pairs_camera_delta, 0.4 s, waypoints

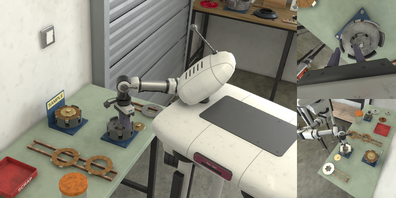R -117 124 1812, -1 86 51, -58 -42 70, 40. Base. Camera 1202, 6 -84 -55

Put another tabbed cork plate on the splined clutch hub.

position x=-16 y=+17 z=-62 rotation rx=+0.5 ry=-5.7 rz=-2.6 grip=-7 | base forward=+0 left=+0 turn_left=+0.0
